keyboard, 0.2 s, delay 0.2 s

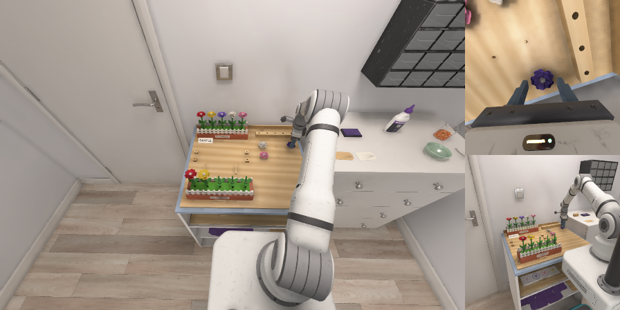R 353 738 694, 0 100 0, 32 0 95, 60. Base. Head 2 51. Camera 793, 0 78 63, 100 0 0

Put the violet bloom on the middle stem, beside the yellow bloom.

> f4 x3
